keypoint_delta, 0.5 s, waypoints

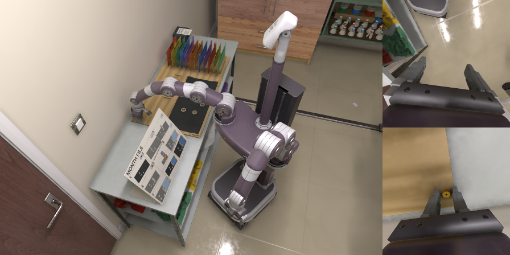R -439 1456 1125, -12 99 4, -32 0 -95, 32. L 127 1368 445, 0 100 0, 66 0 -75, 94. Base. Camera 1482, -5 81 58, 100 6 0

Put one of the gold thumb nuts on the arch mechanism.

R502488501490501470510501530 L500500500500500500500500500 B500500500
